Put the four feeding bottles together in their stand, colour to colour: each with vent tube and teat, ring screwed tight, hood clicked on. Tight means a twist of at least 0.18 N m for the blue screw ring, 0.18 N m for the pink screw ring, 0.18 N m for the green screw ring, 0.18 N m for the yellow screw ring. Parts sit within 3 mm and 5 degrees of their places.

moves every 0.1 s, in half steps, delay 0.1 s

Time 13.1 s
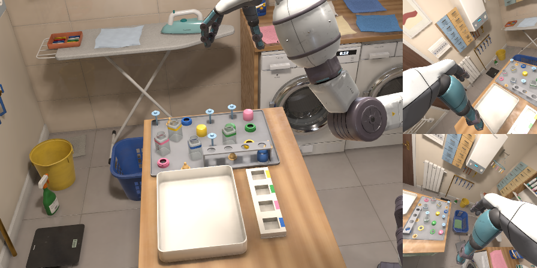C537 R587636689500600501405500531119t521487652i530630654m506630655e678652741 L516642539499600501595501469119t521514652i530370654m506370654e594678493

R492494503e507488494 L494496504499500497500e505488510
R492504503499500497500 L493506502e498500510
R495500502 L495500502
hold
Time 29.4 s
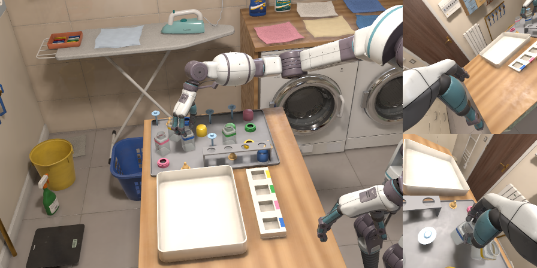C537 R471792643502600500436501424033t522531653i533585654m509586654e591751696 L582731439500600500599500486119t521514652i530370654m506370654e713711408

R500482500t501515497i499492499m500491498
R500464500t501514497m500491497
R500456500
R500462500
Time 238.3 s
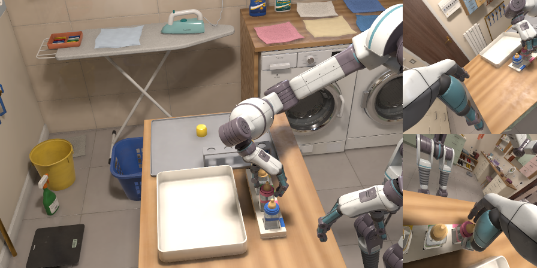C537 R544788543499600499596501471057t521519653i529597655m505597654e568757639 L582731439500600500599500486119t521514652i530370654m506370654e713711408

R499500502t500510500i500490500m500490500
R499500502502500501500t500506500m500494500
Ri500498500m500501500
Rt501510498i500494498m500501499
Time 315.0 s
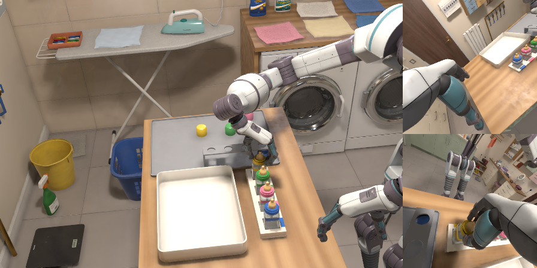C537 R542788585500600501593500462043t521528653i530592654m506590654e578749679 L582731439500600500599500486119t521514652i530370654m506370654e713711408

R502502501499556502500t502515497i499487498m500495499
R501502503499594502500t502515497
R501502503497612501500
R501504503497614501500t502516497
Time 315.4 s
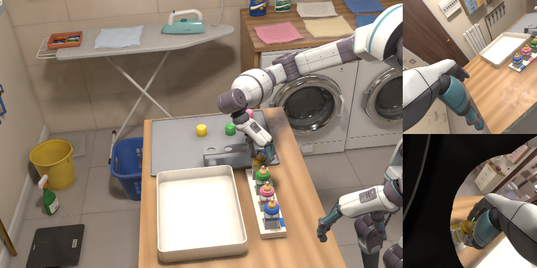C537 R542788585500600502566502425042t521528653i530591654m506589654e584749687 L582731439500600500599500486119t521514652i530370654m506370654e713711408

R500504500497608501500
R501504498497600503500
R499504497497594503500e555494553
R501506498497590501500e552516531
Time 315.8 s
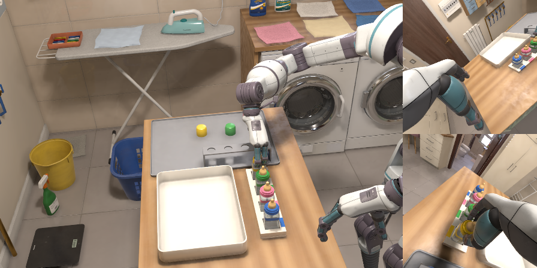C537 R542788585501600502487502401042t521527653i530591654m506589653e599747705 L582731439499600500599501486119t521514652i530370654m506370654e713711408

R501506498499588502500
R501504498499588502500e536544495
R499506497501588503500
R499506497501594503500
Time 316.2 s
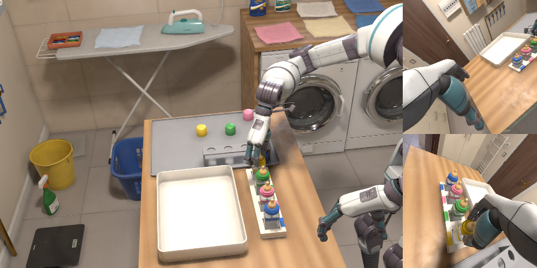C537 R542788585502600501430502428042t520527653i530591654m506589653e607755705 L582731439500600500599500486119t521514652i530370654m506370654e713711408

R499506497503606503500
R498508499504614501500
R498508499504616501500
R499508497506588502500
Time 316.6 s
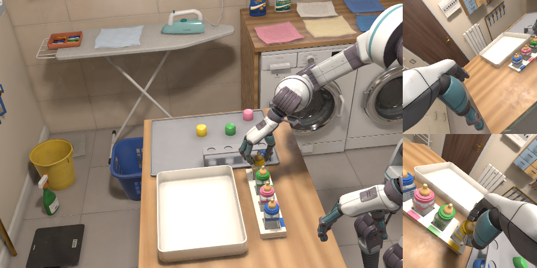C537 R541789585502600499400502499042t520527653i530590654m506589653e609775685 L582730439500600500599500486119t521514652i530370654m506370654e713711408

R500508496506542502500
Rt504517497m500497500
R499508502
hold
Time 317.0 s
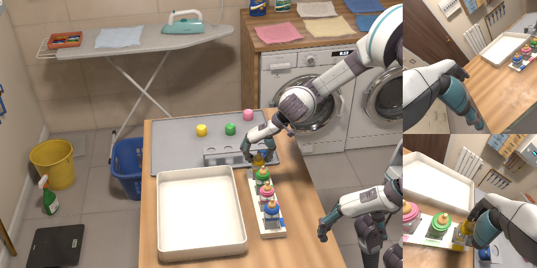C537 R541788584500600500402500518042t521527653i530591654m506589654e608779678 L582730439500600500599500486119t521514652i530370654m506370654e713711408

hold
hold
Rt503515497i500489498
R498508499501500498500t501507499i500495500m500499500
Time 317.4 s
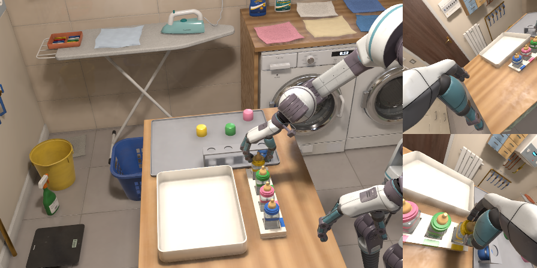C537 R541788584500600501402500518042t521527653i530591654m506589654e608779677 L582731439500600500599500486119t521514652i530370654m506370654e713711408

Rt500499500i500501500m500501500
hold
Ri500501500m500501500
Rt501500500i500501500m500501500
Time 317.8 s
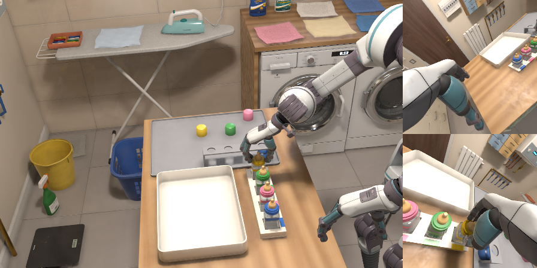C537 R541789584501600501402501518045t520525653i530592654m506590654e608779677 L582731439500600500599500486119t521514652i530370654m506370654e713711408

Rt501499500i500502500m500502500
Rt501497500i500504500m500504500
Rt500496500i500503500m500503500
Rt500498500i500501500
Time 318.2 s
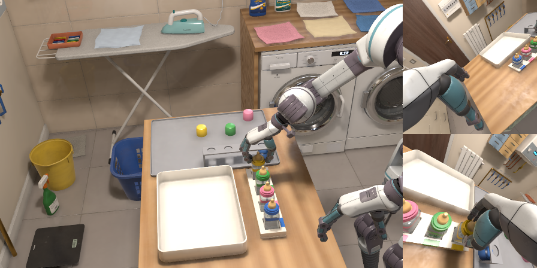C537 R541789584501600501402501518051t521523653i530595654m505593654e608779677 L582730439500600500599500486119t521514652i530370654m506370654e713711408

Ri500498500
R502494501500468500500t500497500i500501500m500503500
R502484501501422498500
R501480503499392497500m500503500
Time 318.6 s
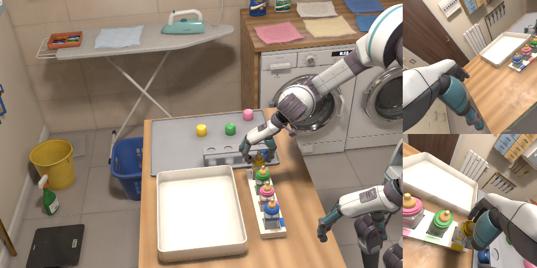C537 R541788584501600502400501492055t521520653i530596654m505596654e608774685 L582731439500600500599500486119t521514652i530370654m506370654e713711408

R501482503496384499500
R501490503494392498500i500501500
R501494503494404498500t501500500e485404573
R500498500494410498500e476412553
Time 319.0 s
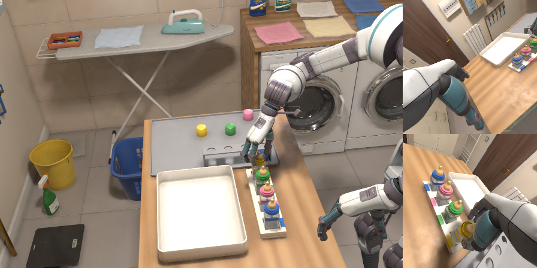C537 R542786585501600503435503424057t521519653i530597654m505597654e605754705 L582730439500600500599500486119t521514652i530370654m506370654e713711408

R499498502494412498500e467424530
R499498504496412499500
R499498504496410499500
R499498504499408497500
